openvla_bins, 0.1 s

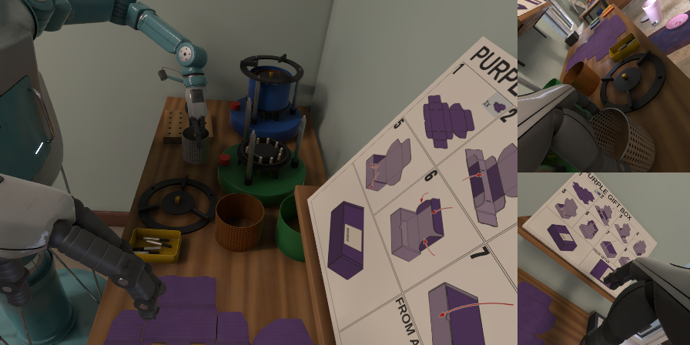R -138 93 285, 20 78 60, 97 -8 -21, 96, tips 15 -12 123, 21 106 124, 4 106 125. L -184 -108 1069, -10 77 63, -35 -62 70, 50, tips 15 -2 125, 15 -91 125, 7 -44 69. Base. Camera 710, 10 -77 -63

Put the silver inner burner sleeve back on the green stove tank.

128 128 128 128 128 128 255 128 128 128 128 128 128 128 128 128 134 116 117 129 123 124 94 128 128 128 128 128 128 128 128 128 128 128 128
